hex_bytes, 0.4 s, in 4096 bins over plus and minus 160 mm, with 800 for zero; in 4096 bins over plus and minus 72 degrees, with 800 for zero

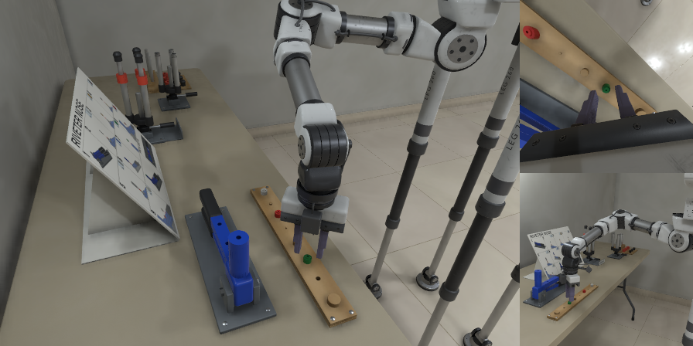R 103 485 480, 0 100 0, 96 0 -28, 32. Base. Camera 1293, 1 55 84, 100 -2 0

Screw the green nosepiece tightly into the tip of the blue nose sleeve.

7FA7F688E800800800B62800800800
